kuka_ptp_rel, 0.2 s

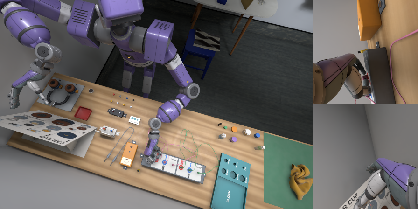R joints 4 133 32 135 -129 70 -13, 529 -229 387, 73 27 -63, 44 -89 12, 96, tips 15 -12 123, 21 106 124, 4 106 125, -13 107 122. L joints 43 49 -39 103 -20 -50 11, 585 341 55, 53 70 -48, -82 56 -8, 8, tips 17 -30 106, 18 -63 108, 7 -44 71, -10 -41 63. Torso joints 431. Base. Camera 615 303 961, -38 -6 -92, -27 96 5

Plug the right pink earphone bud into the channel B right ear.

R: PTP_REL {A1 -0.15, A2 0.05, A3 -0.03, A4 0.01, A5 -0.11, A6 0.01, A7 0.12}
L: PTP_REL {A1 0.43, A2 0.56, A3 -1.00, A4 1.07, A5 0.15, A6 -1.15, A7 0.51}
L: GRIP(13.9)
L: SET_ring({ring_x 0.0, ring_y 0.8, ring_z 1.5})
